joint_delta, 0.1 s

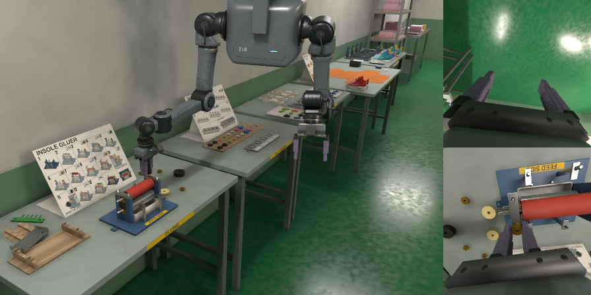R joints 1 0 17 88 23 -89 60, 408 -393 152, 0 -1 -100, 98 -18 0, 23. L joints -11 6 0 126 1 -95 -1, 417 279 328, 34 8 -94, 2 100 9, 94. Torso joints 713. Base. Camera 1787 349 908, -89 -26 -38, -29 96 2

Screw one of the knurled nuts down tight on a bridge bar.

R517497487483630500648487 B500500500
